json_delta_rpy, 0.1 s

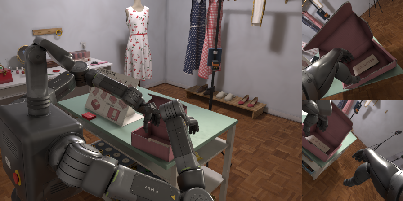R 500 -195 993, 17 5 -98, 95 27 18, 84, tips 15 -3 124, 21 96 125, 4 96 125, -12 97 122, -28 97 106. L 550 42 932, 6 1 -100, -99 -13 -6, 63, tips 15 -7 124, 21 -86 126, 4 -86 125, -12 -87 122, -28 -88 109. Base. Camera -204 -765 1516, 63 68 -37, 73 -68 0

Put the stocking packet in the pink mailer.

{"right": {"position": {"x": -0.3, "y": 0.4, "z": 0.2}}, "left": {"position": {"x": -16.2, "y": 8.6, "z": 2.3}, "rotation": {"roll": 0.1, "pitch": -1.0, "yaw": -0.2}, "grip": 0.67}}
